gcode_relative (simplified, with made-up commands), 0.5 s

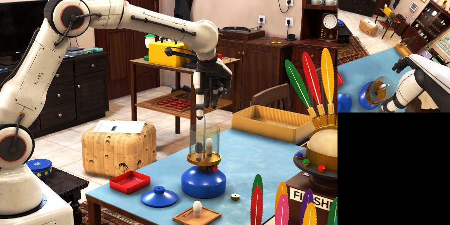R 728 4 1079, -1 0 -100, 81 58 -1, 118, tips 21 -4 177, 34 136 178, 9 136 178, -14 57 94, -30 55 85. Camera -313 -1223 1549, 56 77 -29, 81 -59 0

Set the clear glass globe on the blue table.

G91 G1 X0.0 Y0.6 Z-30.6 A0.0 B0.0 C0.0 S118.2
